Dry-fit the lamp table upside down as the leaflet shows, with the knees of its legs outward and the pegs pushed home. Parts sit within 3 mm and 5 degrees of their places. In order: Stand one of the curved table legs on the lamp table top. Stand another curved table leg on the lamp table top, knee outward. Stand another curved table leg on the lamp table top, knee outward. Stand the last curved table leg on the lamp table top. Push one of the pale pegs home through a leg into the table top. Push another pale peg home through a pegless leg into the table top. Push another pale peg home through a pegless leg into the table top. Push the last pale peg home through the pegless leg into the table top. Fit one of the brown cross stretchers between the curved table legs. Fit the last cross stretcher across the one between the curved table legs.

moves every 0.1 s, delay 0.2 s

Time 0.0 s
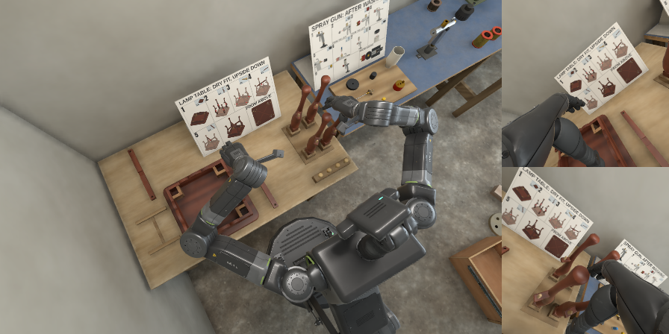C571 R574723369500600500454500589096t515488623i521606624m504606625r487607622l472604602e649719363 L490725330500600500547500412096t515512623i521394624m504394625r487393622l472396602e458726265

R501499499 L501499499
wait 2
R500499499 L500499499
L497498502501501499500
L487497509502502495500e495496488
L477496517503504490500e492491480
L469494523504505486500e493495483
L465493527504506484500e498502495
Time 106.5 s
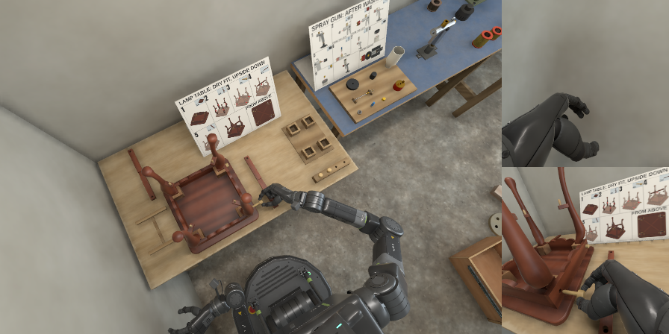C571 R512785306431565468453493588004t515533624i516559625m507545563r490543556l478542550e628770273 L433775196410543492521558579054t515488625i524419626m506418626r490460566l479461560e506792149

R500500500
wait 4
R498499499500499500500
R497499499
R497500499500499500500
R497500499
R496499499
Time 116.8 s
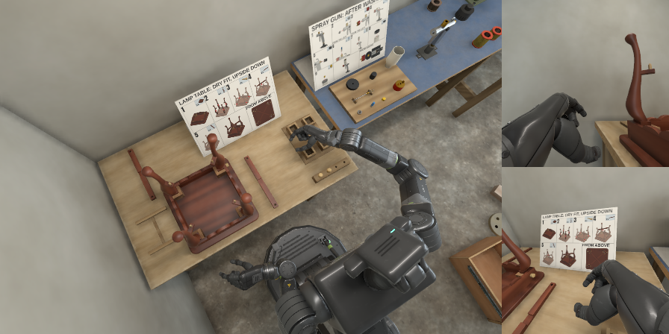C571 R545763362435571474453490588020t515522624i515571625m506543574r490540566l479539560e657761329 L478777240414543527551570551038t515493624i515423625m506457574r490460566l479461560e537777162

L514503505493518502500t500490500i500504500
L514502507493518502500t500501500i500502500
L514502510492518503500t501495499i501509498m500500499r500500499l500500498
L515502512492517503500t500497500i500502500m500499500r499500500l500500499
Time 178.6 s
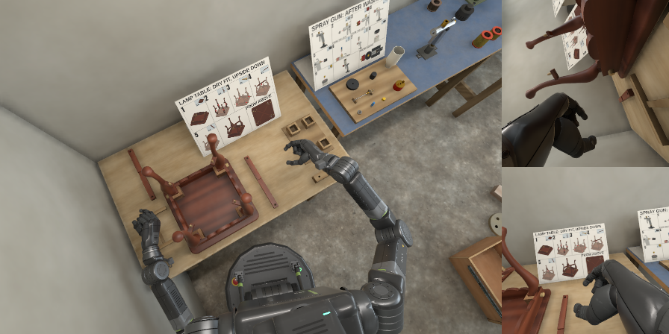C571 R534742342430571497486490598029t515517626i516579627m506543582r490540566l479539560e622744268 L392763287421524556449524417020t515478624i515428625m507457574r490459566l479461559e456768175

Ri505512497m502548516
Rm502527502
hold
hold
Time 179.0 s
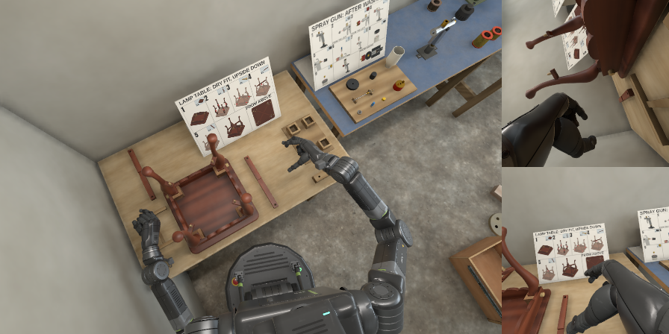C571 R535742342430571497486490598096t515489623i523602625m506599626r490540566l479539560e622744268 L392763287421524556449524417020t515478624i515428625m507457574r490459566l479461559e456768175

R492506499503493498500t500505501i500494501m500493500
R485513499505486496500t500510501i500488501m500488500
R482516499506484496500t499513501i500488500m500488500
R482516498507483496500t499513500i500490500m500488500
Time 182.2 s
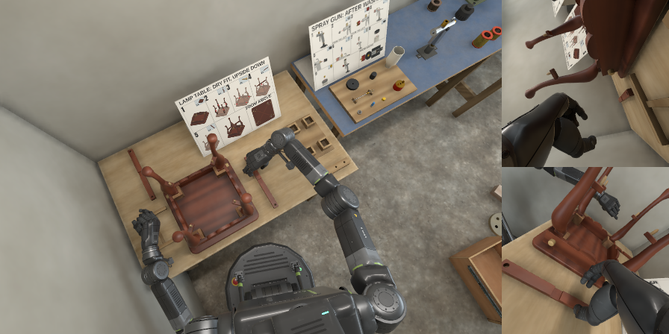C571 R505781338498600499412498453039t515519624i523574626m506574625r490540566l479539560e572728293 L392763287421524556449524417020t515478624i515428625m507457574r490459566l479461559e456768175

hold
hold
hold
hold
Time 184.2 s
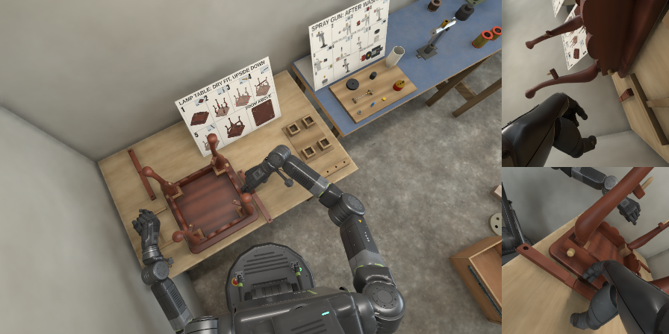C571 R505787323499600500414499449068t515505625i523589626m506588625r490540566l479539560e582738288 L392763287421524556449524417020t515478624i515428625m507457574r490459566l479461559e456768175

R501502500
R501504500
R501505500
R501504500
R501504500
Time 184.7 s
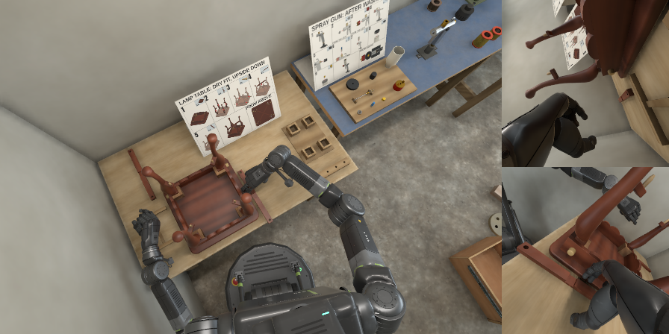C571 R505788323499600500414499449068t515505625i523589626m506588625r490540566l479539560e582738288 L392763287421524556449524417020t515478624i515428625m507457574r490459566l479461559e456768175

R501503500
R501502500
R501502499
Rm500501500
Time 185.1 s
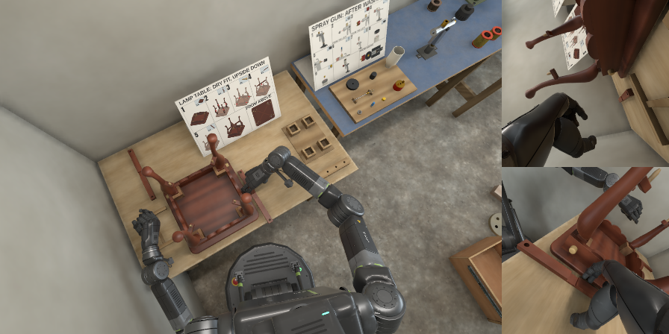C571 R505790323499600500414499449068t515505625i523588626m506588625r490540566l479539560e581739288 L392763287421524556449524417020t515478624i515428625m507457574r490459566l479461559e456768175

R501499500
Ri501501500
hold
Rm501502501
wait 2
R502500500
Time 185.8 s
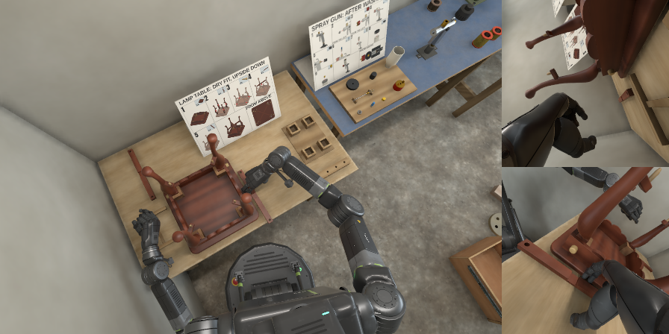C571 R505790323499600500414499449069t515505625i524589626m506588626r490540566l479539560e581739288 L392763287421524556449524417020t515478624i515428625m507457574r490459566l479461559e456768175

R503501501
R505501502m500502500
R507500504
R508500505m500500499
R508499504i499499500m500499500
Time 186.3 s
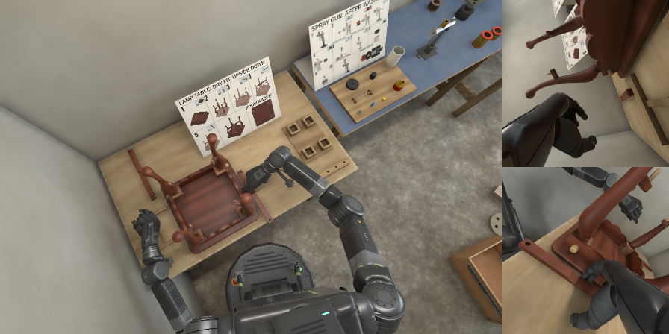C571 R506790324499600500414499449070t515505625i524589626m507590626r490540566l479539560e582739288 L392763287421524556449524417020t515478624i515428625m507457574r490459566l479461559e456768175

R505499502m500499500
hold
R499499499
R497499498
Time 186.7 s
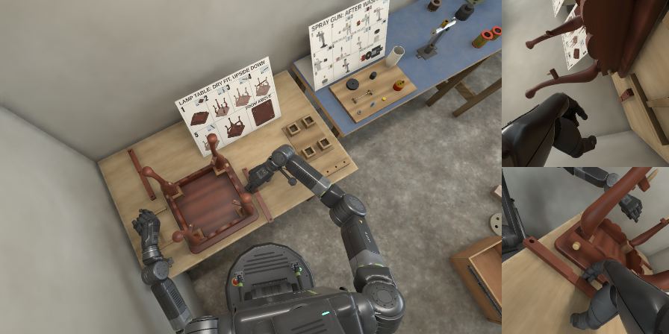C571 R509790325499600500414499449069t515505625i523589626m507589626r490540566l479539560e583738288 L392763287421524556449524417020t515478624i515428625m507457574r490459566l479461559e456768175

R497500498
hold
hold
hold
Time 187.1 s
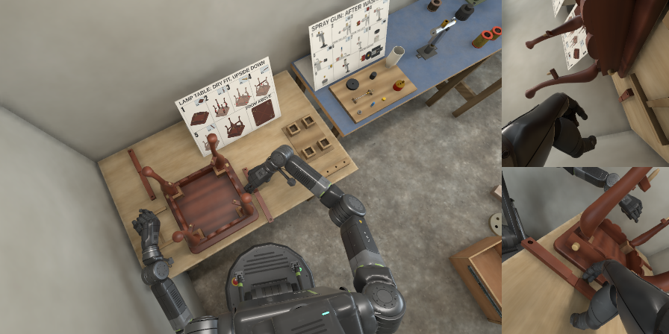C571 R508790325499600500414499449069t515505625i523589626m507589626r490540566l479539560e582739288 L392763287421524556449524417020t515478624i515428625m507457574r490459566l479461559e456768175

R501501500499502500500
R501503500499504500500t500502500i500498500m500497500
R501503499500505500500t500508500i500493500m500492500
R501502499500505500500t500511500i500489500m500488500
R500502499t500511500i500489500m500488500
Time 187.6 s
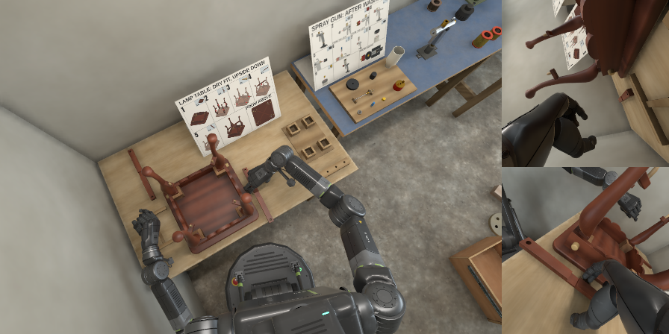C571 R508791325499600499412499453067t515506625i523587626m507588626r490540566l479539560e583740287 L392763287421524556449524417020t515478624i515428625m507457574r490459566l479461559e456768175

R499501499t500510500i500489500m500487500
R498500498t500510500i500488500m500487500
R497499498t500509500i500487500m500487500
R497499498t500510500i500487500m500487500
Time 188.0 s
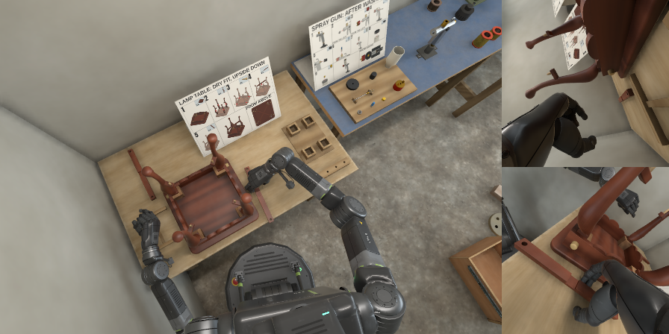C571 R507792324499600499410499456038t515519625i523573626m507572626r490540566l479539560e584740287 L392763287421524556449524417020t515478624i515428625m507457574r490459566l479461559e456768175

R498499498t500511500i500493500m500493500
Ri500493499m500495499
Rt501510497i499494498m499495497r500500499l500500499
Rt502520492i498489495m499489494r500500497l500500497
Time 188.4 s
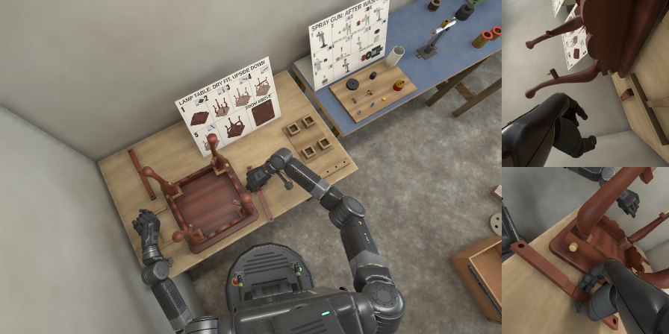C571 R506792323499600499410499456019t515527626i524562626m507560627r490540566l479539560e583740287 L392763287421524556449524417020t515478624i515428625m507457574r490459566l479461559e456768175

R501499500t503529488i497485494m499486492l501500497
R501494500i498486495r500500497
R501489500t503529489i498485495m499486494r500500497l501501498
R501484501l500500498
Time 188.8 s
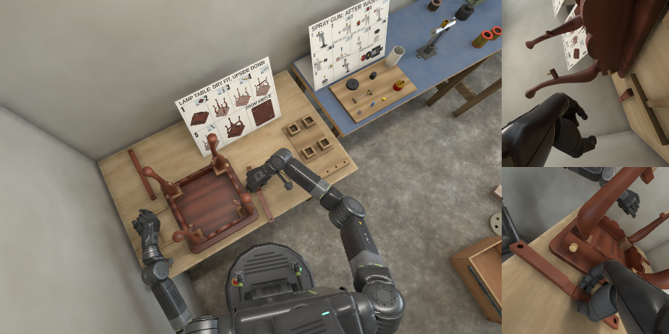C571 R506792323499600499410499456016t515528624i523560625m507559625r490540564l479539557e583740287 L392763287421524556449524417020t515478624i515428625m507457574r490459566l479461559e456768175

R501481500r500500497l500500498
R500477500r500500497l500500498
R501476500
R501484500r500501497l500501498
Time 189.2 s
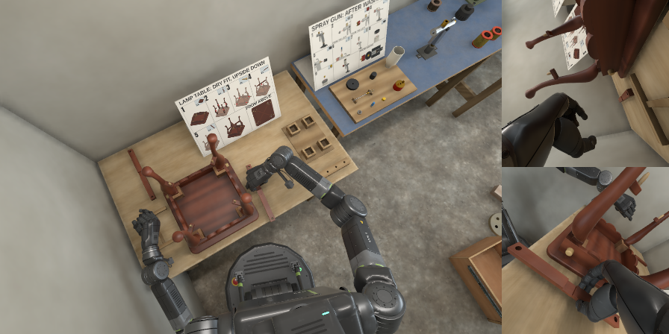C571 R506785323499600500410499456016t515528624i524560626m507559626r490540560l479540555e584738288 L392763287421524556449524417020t515478624i515428625m507457574r490459566l479461559e456768175

R501494500
hold
Rt504529489r500501499l500501498
R501497500
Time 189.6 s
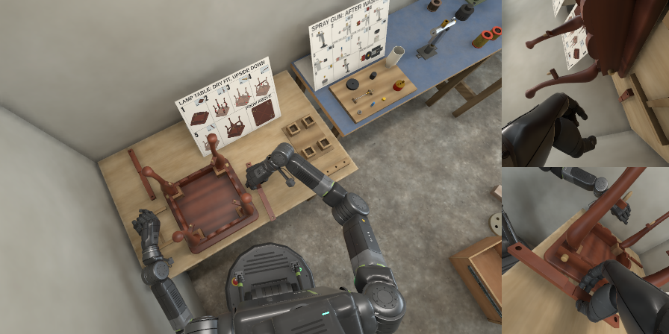C571 R506779323499600500410499456016t515528624i524560626m507559626r490541557l478541552e585737289 L392763287421524556449524417020t515478624i515428625m507457574r490459566l479461559e456768175

R502483500499500498500
R503467499499501495500r500501499
R503454499499501494500
R504448498498501493500
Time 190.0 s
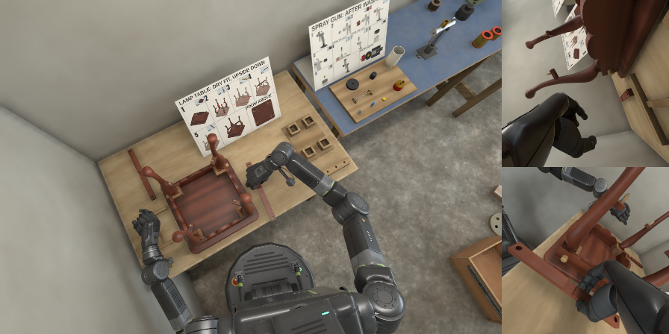C571 R506775323502600499410501456016t515528624i524560626m507559626r490541557l478542551e585734291 L392763287421524556449524417020t515478624i515428625m507457574r490459566l479461559e456768175

R503445497497501493500e495469515
R502445496497501494500
R501445495497502494500
R499445494497502495500e493462512
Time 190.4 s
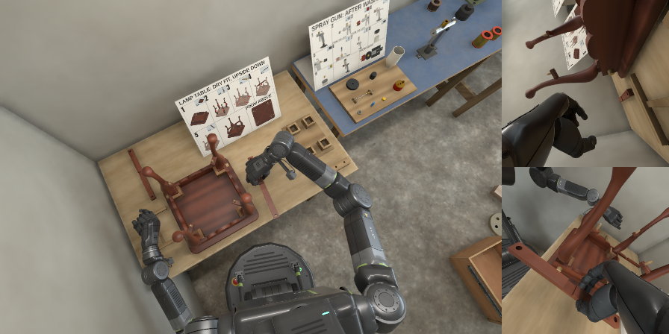C571 R508753322511599496410509457016t515528624i524560626m507559626r490542556l478542551e583722297 L392763287421524556449524417020t515478624i515428625m507457574r490459566l479461559e456768175

R496445491497502497500e495456512
R494446488497502498500e498453509
R490448485496503500500e496457506
R487449484496504501500e492466503
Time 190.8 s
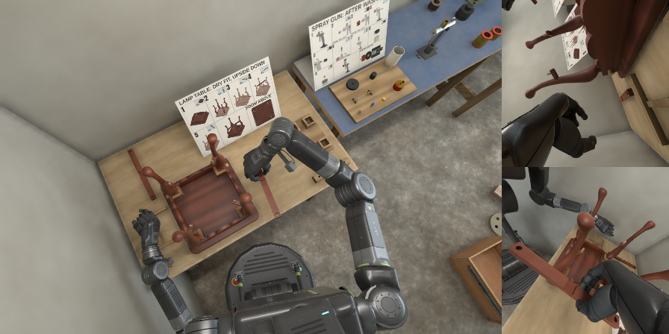C571 R506729319517598491409512459016t515528624i524560626m507559626r490542556l478542551e581704301 L392763287421524556449524417020t515478624i515428625m507457574r490459566l479461559e456768175

R483452482496505503500e488476501
R478455481496506504500
R470462481497508505500
R462473483498510506500
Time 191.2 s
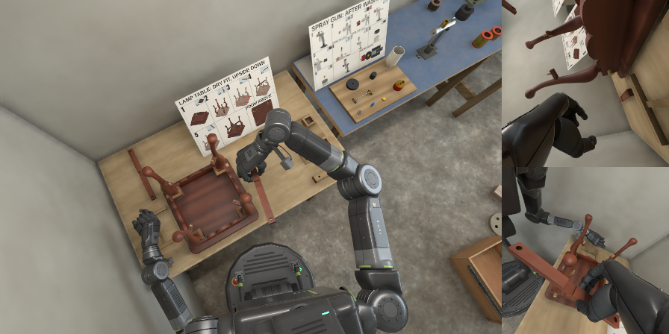C571 R499708311514598485407508465016t515528624i524560626m507559626r490542556l478542551e576692302 L392763287421524556449524417020t515478624i515428625m507457574r490459566l479461559e456768175

R456491490500513506500
R454509498502515505500
R456523505504515504500e482505497
R460531510506515502500
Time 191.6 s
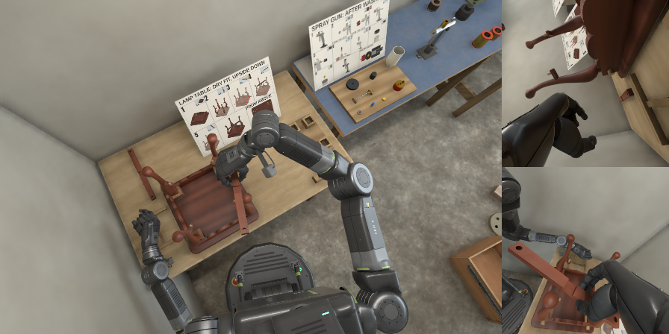C571 R481700306504598482402500481016t515528624i524560626m507559626r490542556l478542551e566689301 L392763287421524556449524417020t515478624i515428625m507457574r490459566l479461559e456768175

R464537512507515500500e484504496
R467540512507516500500e486495497
R474538511507517499500e492488497
R482534508507516498500e492486497
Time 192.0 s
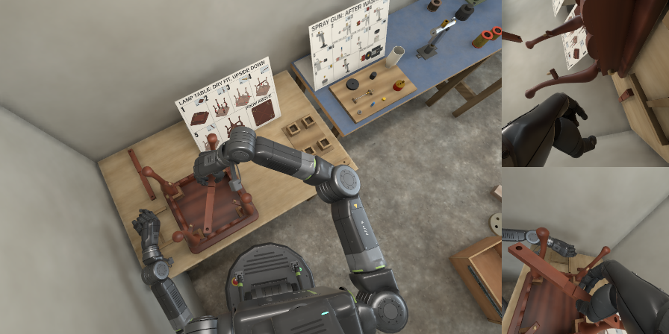C571 R464713310500599490400500503016t515528624i524560626m507559626r490542556l478542551e559689299 L392763287421524556449524417020t515478624i515428625m507457574r490459566l479461559e456768175

R492529505505510499500e495495499
R498525502503504500500e500505500
R502514501
hold
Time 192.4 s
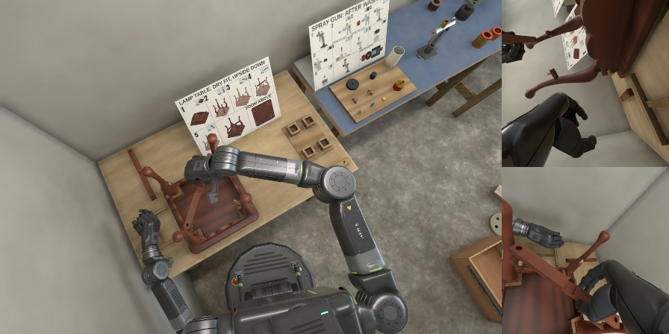C571 R457728313501600497402501521016t515529624i524560626m507559626r490542556l478542551e557687299 L392763287421524556449524417020t515478624i515428625m507457574r490459566l479461559e456769175

R502501500
hold
hold
R501501500
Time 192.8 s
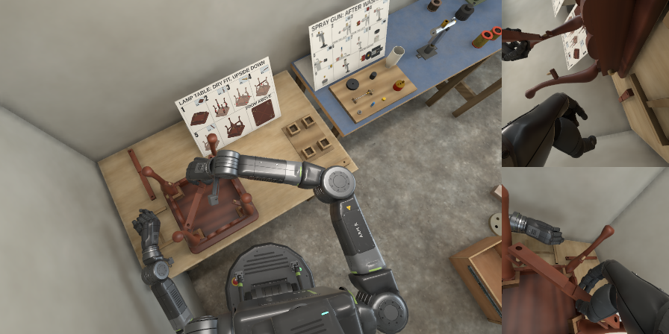C571 R457730313500600498402501521016t515529624i524560626m507559626r490542556l478542551e557688299 L392763287421524556449524417020t515478624i515428625m507457574r490459566l479461559e456768175

R501503500
R501504500
R501504500499500501500
R501504500
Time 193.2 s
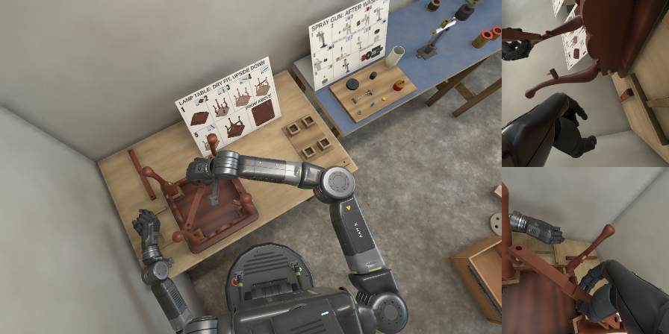C571 R457731313501600498402501521016t515529624i524560626m507559626r490542556l478542551e557689299 L392763287421524556449524417020t515478624i515428625m507457574r490459566l479461559e456768175

R501503500
R501502500
R501503500
R501503500
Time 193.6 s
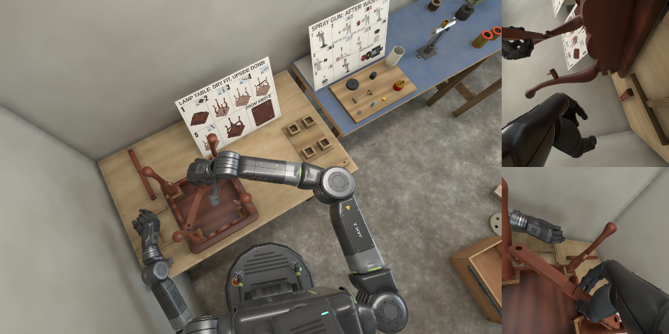C571 R457733313500600497402500521016t515529624i524560626m507559626r490542556l478542551e558690299 L392763287421524556449524417020t515478624i515428625m507457574r490459566l479461559e456768175

R501503500
R501503500
R501503500
R501503500
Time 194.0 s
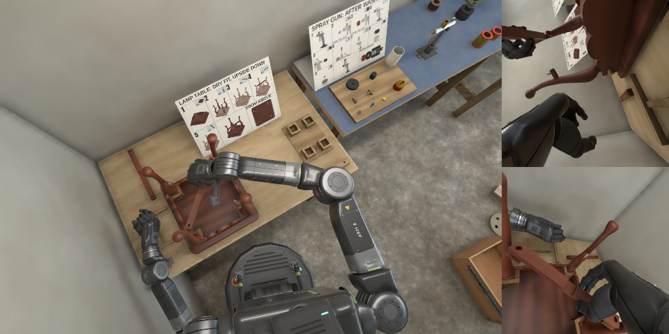C571 R457735313500600497402500521016t515528624i524560626m507559626r490542556l478542551e558691299 L392763287421524556449524417020t515478624i515428625m507457574r490459566l479461559e456768175

R501504500
R501504500
R501503500
R501502500
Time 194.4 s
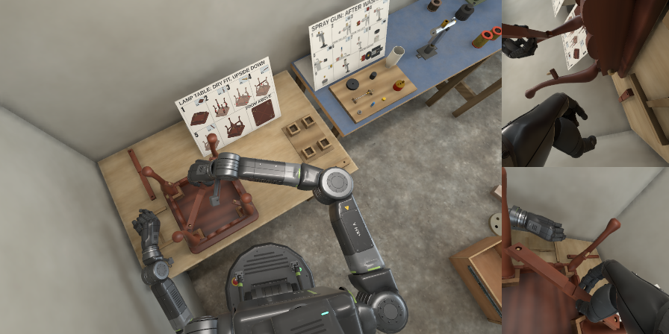C571 R457737313500600497402500521016t515528624i524560626m507559626r490542556l478542551e558692299 L392763287421524556449524417020t515478624i515428625m507457574r490459566l479461559e456768175

R501501500
hold
hold
Lt500501500i500498500m499499501
Lt500508502i501490502m499499512
